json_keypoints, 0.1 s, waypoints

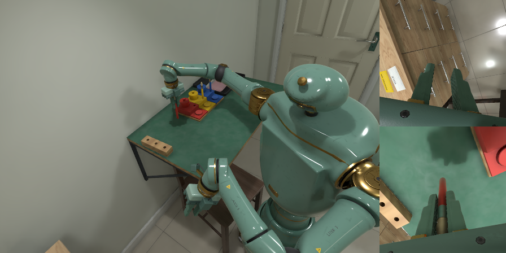R 365 -565 1114, 1 0 -100, -96 -27 -1, 12. L 516 6 1068, 50 -6 -86, -86 11 -50, 25. Base. Camera 590 390 1782, -22 -73 -65, -92 38 -12
{"right": {"points": [363.3, -565.8, 1234.0, 380.1, -561.0, 1114.2, 349.4, -569.6, 1113.8]}, "left": {"points": [456.0, 14.1, 1172.1, 496.3, 8.9, 1056.9, 535.3, 3.9, 1079.8]}, "base": [0.0, 0.0, 0.000]}

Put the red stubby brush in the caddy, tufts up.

{"right": {"points": [322.0, -590.6, 1234.0, 336.5, -586.9, 1114.0, 307.1, -594.9, 1114.1]}, "left": {"points": [454.7, 14.4, 1171.9, 496.5, 9.1, 1057.3, 535.2, 4.2, 1080.6]}, "base": [0.0, -0.1, 0.000]}
